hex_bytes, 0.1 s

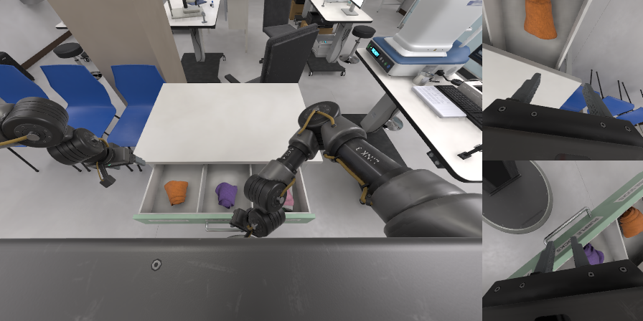R -11 630 110, -38 92 5, -87 -37 32, 31. L -412 511 305, -5 95 32, -98 0 -18, 80. Base. Camera 1432, 0 85 53, 100 0 0

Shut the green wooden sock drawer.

8317D783E7A57EE8BCB86800800800800800800460800800800
